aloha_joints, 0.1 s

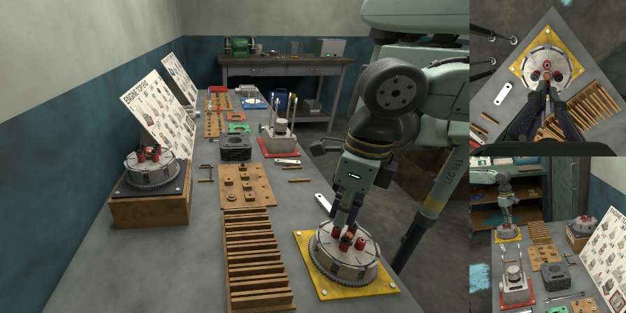R joints -78 110 71 134 -117 -89 -160, 540 23 113, 0 -1 -100, 98 17 0, 5. Torso joints 595. Base. Camera 903 116 431, -58 -64 -51, -75 67 1
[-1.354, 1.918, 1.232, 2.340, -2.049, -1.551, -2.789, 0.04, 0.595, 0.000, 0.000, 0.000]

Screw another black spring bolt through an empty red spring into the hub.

[-1.350, 1.912, 1.255, 2.347, -2.031, -1.539, -2.800, 0.00, 0.595, 0.000, 0.000, 0.000]
